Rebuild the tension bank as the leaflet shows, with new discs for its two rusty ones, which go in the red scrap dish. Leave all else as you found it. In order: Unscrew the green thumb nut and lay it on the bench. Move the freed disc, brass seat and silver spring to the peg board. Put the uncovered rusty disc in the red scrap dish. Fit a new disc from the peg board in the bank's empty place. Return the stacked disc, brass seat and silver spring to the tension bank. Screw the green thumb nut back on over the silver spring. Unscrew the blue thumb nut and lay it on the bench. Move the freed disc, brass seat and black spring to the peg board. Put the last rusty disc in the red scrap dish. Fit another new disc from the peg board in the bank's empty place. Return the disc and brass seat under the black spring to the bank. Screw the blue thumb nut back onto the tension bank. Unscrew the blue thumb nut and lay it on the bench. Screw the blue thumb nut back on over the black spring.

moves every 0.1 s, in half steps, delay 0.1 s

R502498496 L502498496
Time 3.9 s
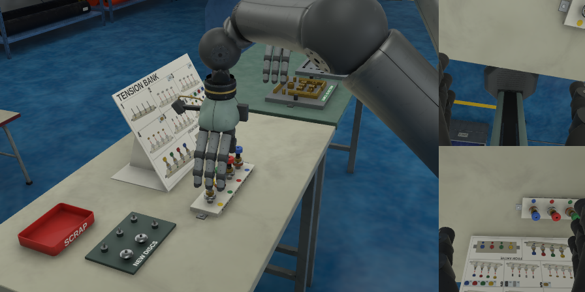C527 R540598554499600499469499405126t500425645i523574647m500574647r477574647e614527535 L500615454501600500531500595126t500576645i523426647m500426647r477426647e538533388

Li500498499r500498499
Li500490495r500490495
Li500486493r500486493
Li500481489r500481489
Li500485491r500485491
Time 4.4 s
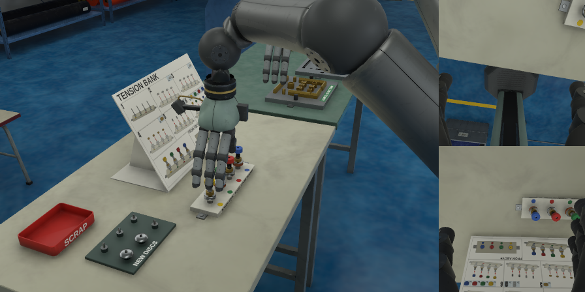C527 R540598554500600499469499405126t500425645i523574647m500574647r477574647e614527535 L500615454501600500530500595126t500576645i523412640m500426647r477412640e538533388

Li500488492r500488492
Li500491493r500491493
hold
hold
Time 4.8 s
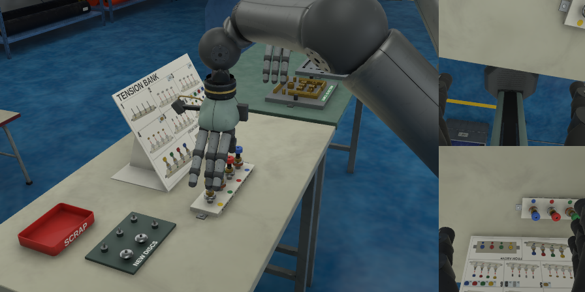C527 R540598554500600499469499405126t500425645i523574647m500574647r477574647e614527535 L500615454501600500530500595126t500576645i523399630m500426647r477399630e538533388

B502498500
B508492500
B516484500
B525475500
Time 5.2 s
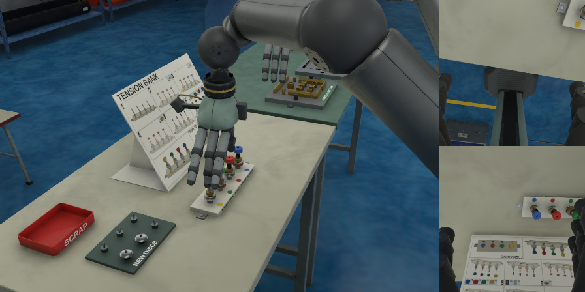C527 R538597557499600500469500405126t500425645i523574647m500574647r477574647e611527539 L498614457500600501530499595126t500576645i523398629m500426647r477398629e535534392

B532468500
B537463501
B542458501
B544456500
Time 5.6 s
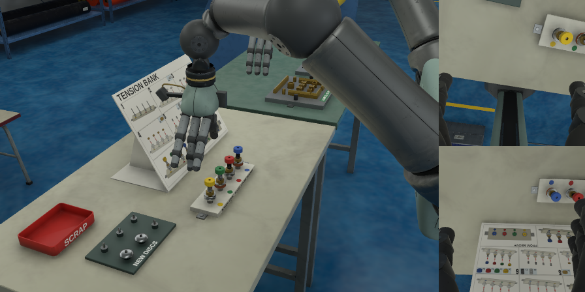C527 R528599575500600499469499405126t500425645i523574647m500574647r477574647e603527553 L489615475501600500530500595126t500576645i523398629m500426647r477398629e528534406

B546454500
B546454500
B543457501
B542459500
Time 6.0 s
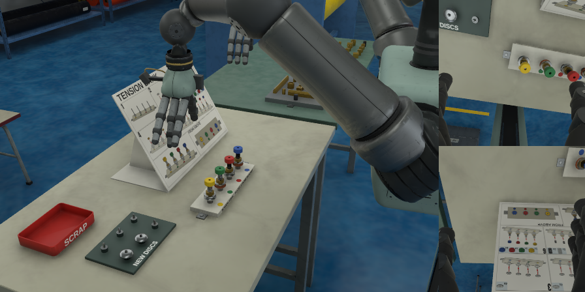C527 R514599604500600499469499405126t500425645i523574647m500574647r477574647e588527584 L474615503501600500530500595126t500576645i523398629m500426647r477398629e512534437

B536464500
B531469500
B524476501
B516484500
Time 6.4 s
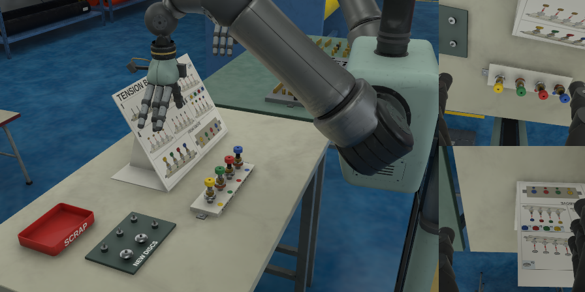C527 R506599620500600499469499405126t500425645i523574647m500574647r477574647e581527599 L466615520501600500530500595126t500576645i523398629m500426647r477398629e505533451

B508492500
hold
hold
hold
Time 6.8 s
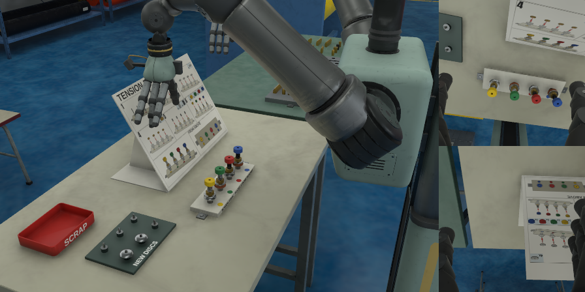C527 R504598623499600500469499405126t500425645i523574647m500574647r477574647e578527604 L464614522500600500530500595126t500576645i523398629m500426647r477398629e502533456

hold
hold
hold
hold
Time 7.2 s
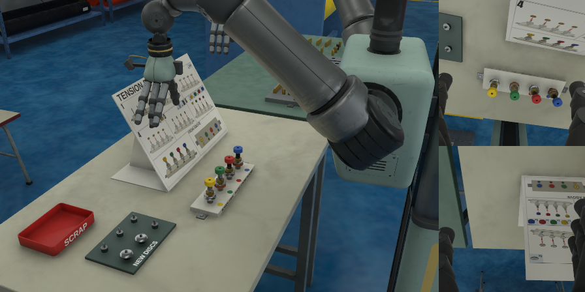C527 R504599624500600499469499405126t500425645i523574647m500574647r477574647e577527604 L464615523501600500530500595126t500576645i523398629m500426647r477398629e502534457

hold
L520510493500518500500t500498500m500502500
L539526490500540500500t500495500m500506500
L557542487499562502500t500492500m500509500
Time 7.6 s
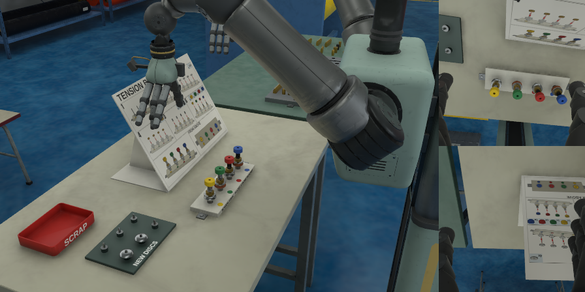C527 R504598623499600500469499405126t500425645i523574647m500574647r477574647e578527604 L467617522501600500539500592126t500574645i523398629m500428647r477398629e502533456

L572552482499578502500t500490500m500510500
L581558482497586501500t500490500m500510500
L581556482499588502500t500491500m500510500
L579556481499586502500t500493500m500510500
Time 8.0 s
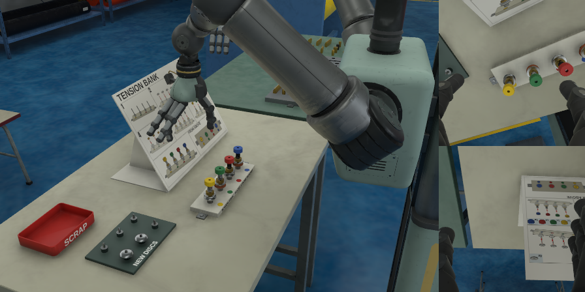C527 R504598623500600499469499405126t500425645i523574647m500574647r477574647e578527604 L484630519498600499589502546102t500562646i523398629m500442647r477398629e501532449

L575554481499582502500t500494500m500511500
L558540485500562500500t500494499m500511500
L539526490500540500500t500493499m500511500
L520514493500522500500t500492499m500511500
